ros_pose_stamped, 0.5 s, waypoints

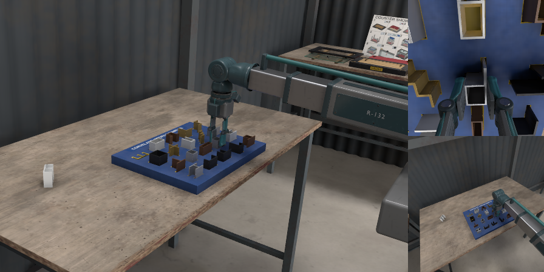R 704 5 902, 0 -1 -100, -100 1 0, 23. Base. Camera -8 1275 1465, 48 -80 -36, -84 -53 6
pose: {position: {x: 0.7040, y: 0.0049, z: 0.9020}, orientation: {x: 0.702, y: -0.712, z: 0.003, w: 0.002}}
gripper: {position: 0.0229}
base: {forward: 0.0000, left: 0.0000, turn_left: 0.000}

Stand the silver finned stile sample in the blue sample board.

pose: {position: {x: 0.7040, y: 0.0049, z: 0.9010}, orientation: {x: 0.702, y: -0.712, z: 0.002, w: 0.005}}
gripper: {position: 0.0383}
